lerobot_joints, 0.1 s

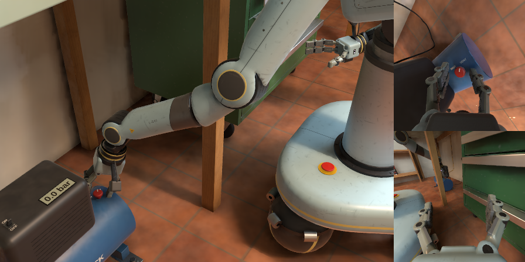R joints -12 27 71 139 -74 42, 278 -270 347, 55 83 -7, 83 -56 -3, 104. L joints 36 20 45 14 -43 -53, 549 490 208, 30 19 -93, -61 -71 -34, 46. Torso joints 96. Camera -118 1021 1044, 44 -66 -61, -83 -56 0
{"right_j1.pos": -12.2, "right_j2.pos": 27.3, "right_j3.pos": 70.7, "right_j4.pos": 139.0, "right_j5.pos": -73.7, "right_j6.pos": 41.5, "right_grip.pos": 100, "left_j1.pos": 35.6, "left_j2.pos": 20.4, "left_j3.pos": 44.9, "left_j4.pos": 14.0, "left_j5.pos": -43.3, "left_j6.pos": -52.9, "left_grip.pos": 44, "t1.pos": 96.3}

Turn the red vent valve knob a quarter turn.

{"right_j1.pos": -12.3, "right_j2.pos": 27.3, "right_j3.pos": 70.7, "right_j4.pos": 139.0, "right_j5.pos": -73.7, "right_j6.pos": 41.5, "right_grip.pos": 100, "left_j1.pos": 34.5, "left_j2.pos": 20.7, "left_j3.pos": 47.4, "left_j4.pos": 14.0, "left_j5.pos": -44.7, "left_j6.pos": -52.3, "left_grip.pos": 44, "t1.pos": 96.2}
